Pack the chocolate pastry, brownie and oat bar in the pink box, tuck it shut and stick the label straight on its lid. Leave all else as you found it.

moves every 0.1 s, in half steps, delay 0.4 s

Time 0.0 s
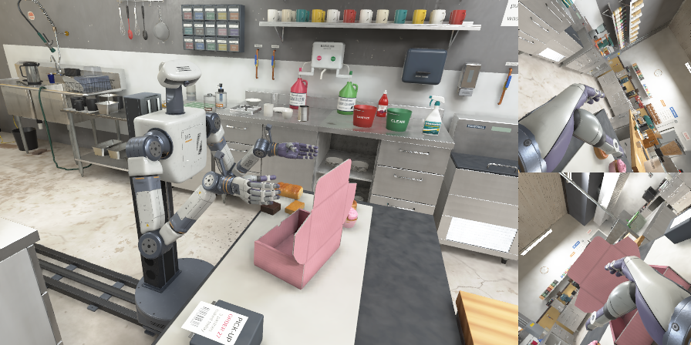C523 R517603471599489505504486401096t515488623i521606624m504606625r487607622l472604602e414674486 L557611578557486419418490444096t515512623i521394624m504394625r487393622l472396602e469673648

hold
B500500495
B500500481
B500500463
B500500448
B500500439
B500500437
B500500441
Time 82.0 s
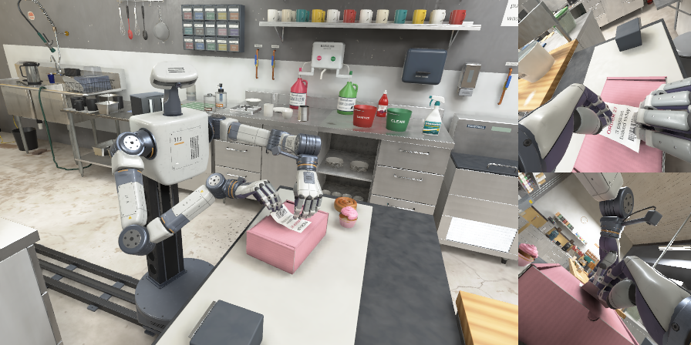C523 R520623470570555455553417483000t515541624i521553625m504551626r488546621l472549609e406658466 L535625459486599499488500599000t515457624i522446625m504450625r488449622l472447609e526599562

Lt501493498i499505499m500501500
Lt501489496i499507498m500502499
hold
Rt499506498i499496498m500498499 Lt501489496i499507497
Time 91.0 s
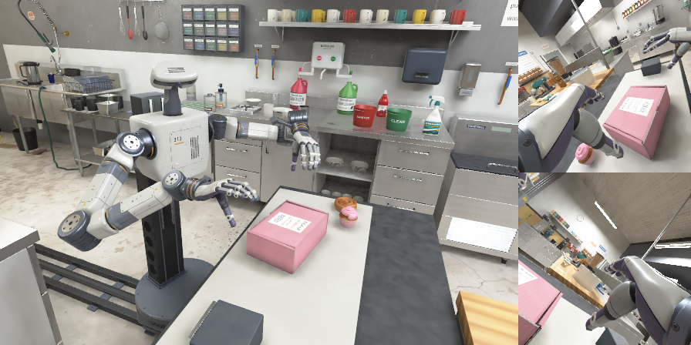C523 R495607434570554454553417483096t515488623i520602625m503606625r488607621l472604602e374637447 L540601501492589454474542587096t515512623i521399626m504394625r487393621l472398603e539607617

hold
hold
hold
hold
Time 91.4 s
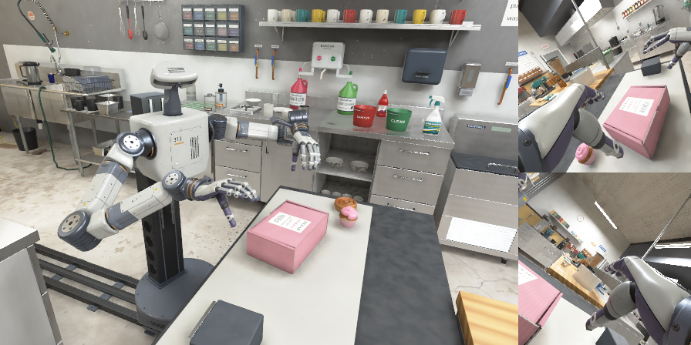C523 R495607434570554454553417483096t515488623i520602625m503606625r488607621l472604602e374637447 L540601501492589454474542587096t515512623i521399626m504394625r487393621l472398603e539607617

done
